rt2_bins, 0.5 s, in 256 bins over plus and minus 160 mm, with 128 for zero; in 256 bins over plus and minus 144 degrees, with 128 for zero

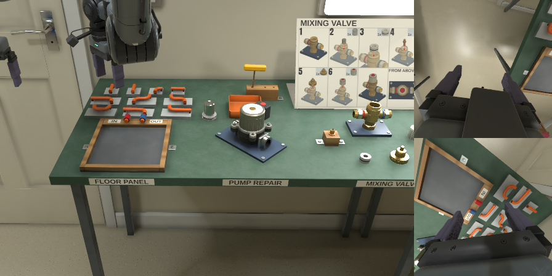R 509 -57 169, 0 0 -100, 73 68 0, 94. L 449 242 186, 0 0 -100, 0 -100 0, 94. Base. Camera -581 -357 701, 83 1 -56, 1 -100 0

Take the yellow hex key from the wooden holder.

0 128 128 128 128 128 128 0 128 128 128 128 128 128 0 161 49 128
